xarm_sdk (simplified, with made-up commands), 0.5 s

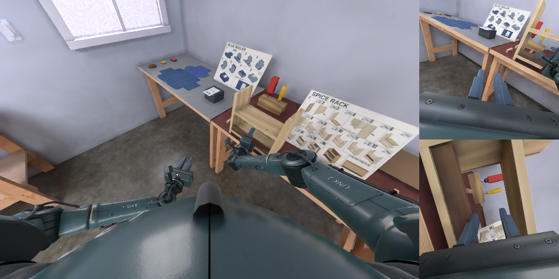R 634 -229 882, 85 -52 4, -3 3 100, 40. L 464 101 878, 95 -25 -19, -25 -97 0, 20. Base. Head 0 49. Camera 109 0 1430, 66 0 -75, 0 -100 0
right.set_servo_cartesian([633.8, -228.6, 882.1, 87.7, 0.5, 58.5])
right.set_gripper_position(311)
left.set_servo_cartesian([464.1, 101.3, 877.7, 179.7, -79.1, -14.2])
left.set_gripper_position(153)
base.move(0.0, 0.0, 0.0)
head.move(0.0, 48.7)

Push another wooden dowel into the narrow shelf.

right.set_servo_cartesian([579.8, -213.1, 892.5, 91.6, -10.9, 57.5])
right.set_gripper_position(155)
left.set_servo_cartesian([463.6, 101.6, 878.3, 179.8, -79.1, -14.3])
base.move(0.1, 0.0, 0.0)
head.move(-0.1, 48.6)
